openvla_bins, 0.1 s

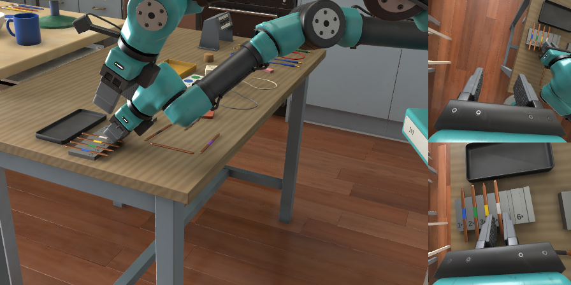R -236 -23 1244, -64 54 54, 36 -41 84, 16. L -177 -84 934, -46 70 54, 35 -42 84, 60. Camera 1370, 4 -90 -44

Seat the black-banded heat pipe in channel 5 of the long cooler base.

130 120 126 130 119 122 57 128 128 128 128 128 128 162
